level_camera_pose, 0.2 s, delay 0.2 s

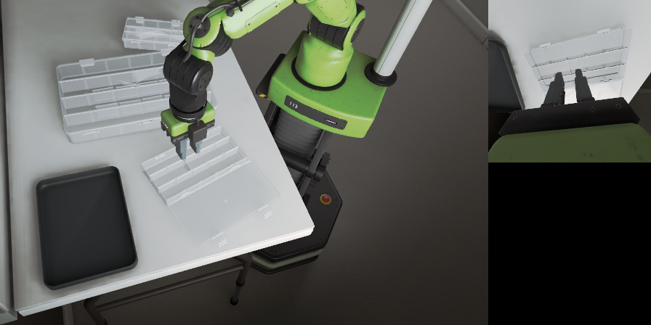R -37 717 526, 0 100 0, 82 0 57, 24. Camera 802, 10 82 57, 99 -12 0
R491679381500600500582500557024

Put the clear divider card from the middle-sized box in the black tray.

R490682382500600500581500559024
